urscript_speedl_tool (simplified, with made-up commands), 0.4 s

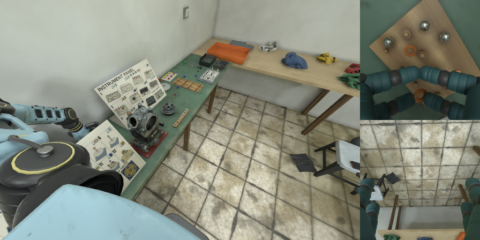R 482 328 58, 17 94 29, -85 0 52, 112, tips 19 -66 131, 19 66 131, -19 66 131, -19 -66 131. L -494 646 402, 5 100 3, 44 1 -90, 0, tips 19 6 109, 19 -7 108, -19 -13 108, -19 12 109. Base. Head 31 49. Camera 1466, 0 75 66, 100 0 0

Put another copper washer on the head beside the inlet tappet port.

right: speedl(in_tool([0.001, -0.001, 0.000, 0.00, 0.00, 0.00]), a=5)
right: rq_move(0)
right: set_thumb([0.000, 0.000, 0.000])
right: set_index([0.000, 0.000, 0.000])
right: set_middle([0.000, 0.000, 0.000])
right: set_ring([0.000, 0.000, 0.000])
left: speedl(in_tool([0.052, 0.002, -0.087, -0.01, -0.01, 0.29]), a=5)
left: rq_move(255)
left: set_thumb([0.000, 0.000, 0.000])
left: set_index([0.000, 0.000, 0.000])
left: set_middle([0.000, 0.000, 0.000])
left: set_ring([0.000, 0.000, 0.000])
set_base([0.000, 0.000, 0.000])
set_head([0.00, 0.00])
